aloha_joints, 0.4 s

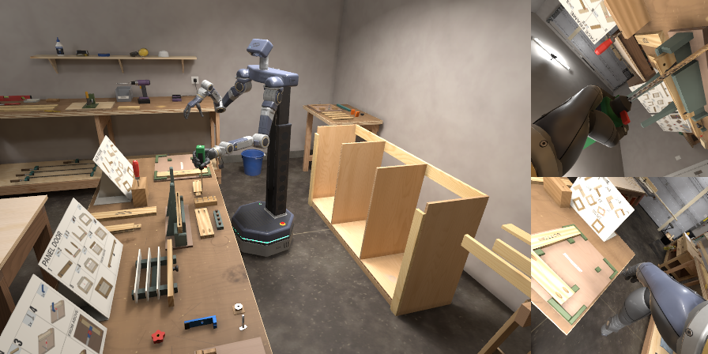R joints 60 54 -62 119 41 -98 32, 462 -242 305, 0 0 -100, 100 0 0, 96, tips 15 -12 123, 21 106 124, 4 106 125, -13 107 122, -28 104 102. L joints 30 34 -11 59 2 -5 -84, 701 499 248, 54 84 -5, -84 54 1, 2, tips 16 -30 122, 22 -51 123, 5 -43 119, -12 -46 119, -28 -65 108. Torso joints 666. Base. Camera 1210 2022 924, -47 -78 -42, -86 50 3
[0.515, 0.590, -0.195, 1.029, 0.034, -0.087, -1.472, 0.02, 0.016, -0.030, 0.122, 0.022, -0.051, 0.123, 0.005, -0.043, 0.119, -0.012, -0.046, 0.119, -0.028, -0.065, 0.108, 1.040, 0.936, -1.079, 2.078, 0.720, -1.711, 0.550, 1.00, 0.015, -0.012, 0.123, 0.021, 0.106, 0.124, 0.004, 0.106, 0.125, -0.013, 0.107, 0.122, -0.028, 0.104, 0.102, 0.666, 0.000, 0.000, 0.000]

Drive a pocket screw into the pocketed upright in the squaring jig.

[0.513, 0.589, -0.197, 1.000, 0.033, -0.061, -1.467, 0.00, 0.015, -0.057, 0.112, 0.020, -0.041, 0.119, 0.005, -0.043, 0.119, -0.011, -0.045, 0.119, -0.027, -0.064, 0.108, 1.041, 0.936, -1.079, 2.079, 0.721, -1.711, 0.550, 1.00, 0.015, -0.012, 0.123, 0.021, 0.106, 0.124, 0.004, 0.106, 0.125, -0.013, 0.107, 0.122, -0.028, 0.104, 0.102, 0.666, 0.000, 0.000, 0.000]
